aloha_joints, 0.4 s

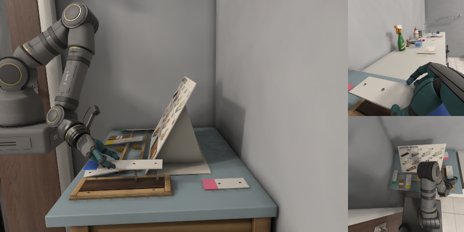R joints -10 48 -36 145 8 -61 94, 395 -209 853, 80 4 -60, 6 -100 3, 31, tips 15 10 97, 13 68 97, 5 38 53. Torso joints 558. Base. Camera 531 -842 1101, 3 98 -20, 100 -3 -3
[-0.176, 0.830, -0.624, 2.536, 0.147, -1.072, 1.646, 0.38, 0.015, 0.010, 0.097, 0.013, 0.068, 0.097, 0.005, 0.038, 0.053, 0.558, 0.000, 0.000, 0.000]

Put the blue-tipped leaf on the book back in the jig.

[-0.158, 0.889, -0.587, 2.510, 0.175, -1.104, 1.658, 0.20, 0.014, 0.018, 0.096, 0.013, 0.061, 0.096, 0.005, 0.038, 0.053, 0.558, 0.000, 0.000, 0.000]
